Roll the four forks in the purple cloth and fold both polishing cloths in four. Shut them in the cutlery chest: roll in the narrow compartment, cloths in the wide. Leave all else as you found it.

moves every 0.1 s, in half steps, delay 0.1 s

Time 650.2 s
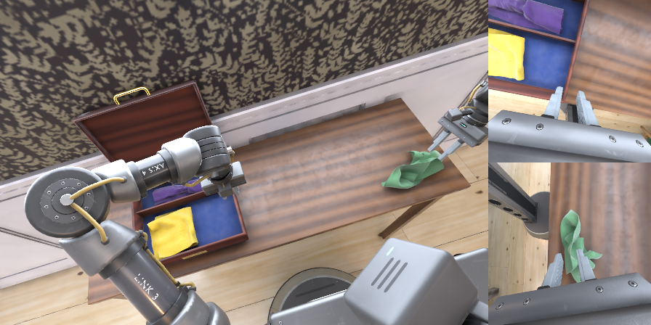C559 R621693358459587473457508590027e676620321 L463679329501600499596500527027e421586289

R562532510476514513497
R560540509477514511500
R554538508480512510500
R544532506483510507500
R523518502489504504500
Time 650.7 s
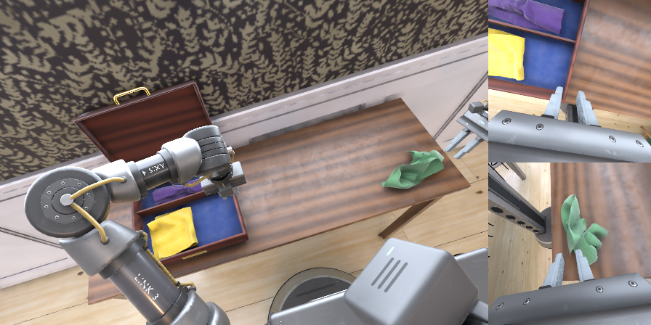C559 R636701360446575463466521592024e670624328 L463679329500600500596500527027e421586289

R509508500
R500502500500500500500
hold
hold
hold
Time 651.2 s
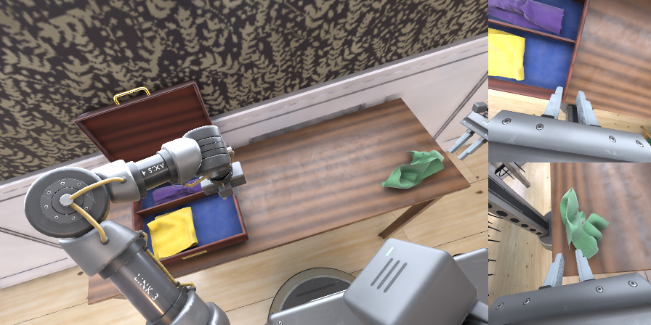C559 R638703360444573461467524591024e669625330 L463679329501600500596500527027e421586289

hold
hold
hold
R498504495
R497510492500500500497
R494516488
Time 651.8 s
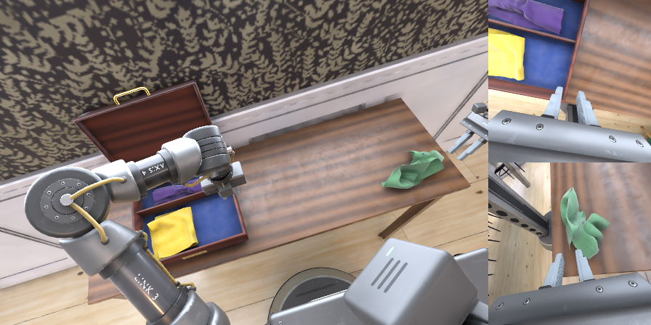C559 R638704359445573461467524591024e670626329 L463679329501600499596500527027e421586289

R494516488e510504489
R493518488
R493518488
R491520487
R487518489
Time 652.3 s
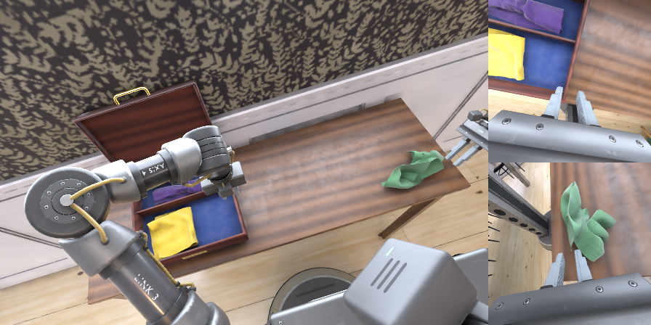C559 R636709356445573461467524591021e673628326 L463679329501600499596500527027e421586289

R485520489
R484522488
R484520488
R483518490
R486516491
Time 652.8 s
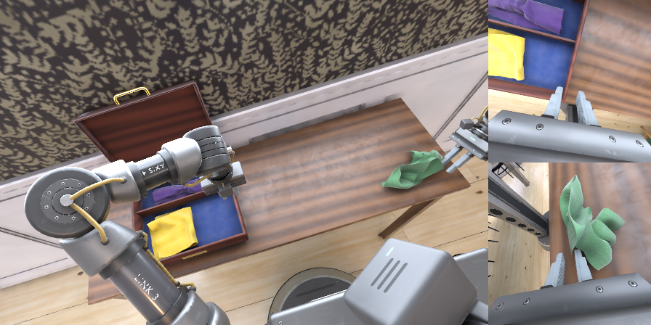C559 R632714354445573461467524591021e675631324 L463679329501600499596500527027e421586289

R490514493
hold
R496502498
hold
hold
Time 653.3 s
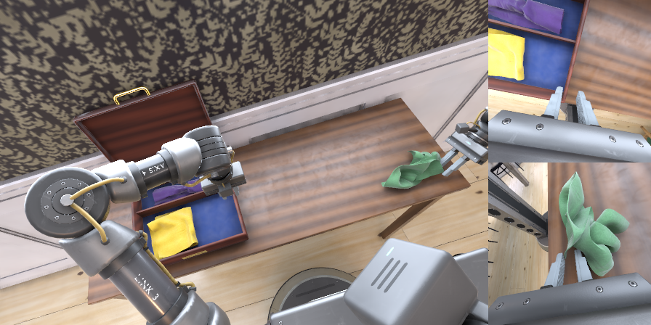C559 R630716353445573461467524591021e675632323 L463679329501600499596500527027e421586289

hold
R500500500500500500492
R499500497500500500488
hold
R499500497500500500495
R499498497
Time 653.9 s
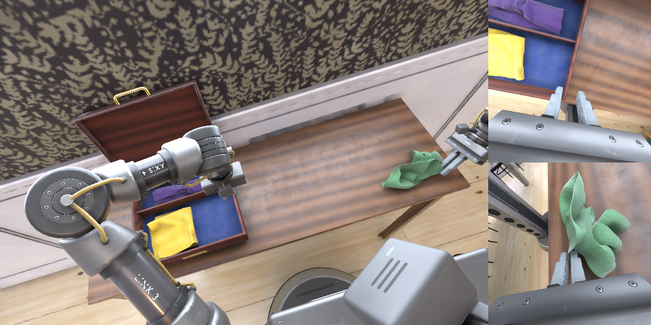C559 R630716352445573461467524591002e675632323 L463679329501600499596500527027e421586289

R500500496
hold
hold
hold
hold
R498482504 L503498499501492498500
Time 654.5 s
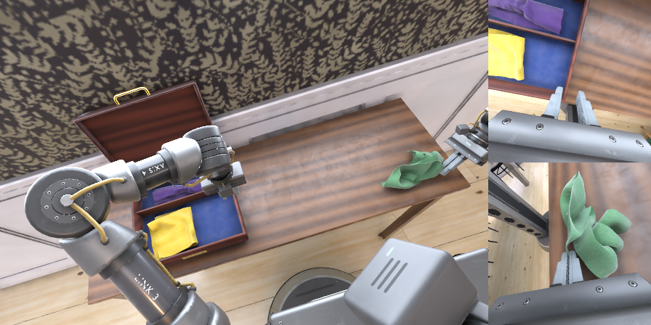C559 R630716352445573461467524591002e676632323 L463679329501600499596500527027e421586289

R497464505502502501500 L504498500502484496500
R495448506504502500500 L506496501501478494500
R495444506506502501500 L506496501502476492503
R493440510 L508494502502476492500
R493440510504502502500 L508496502502474492504
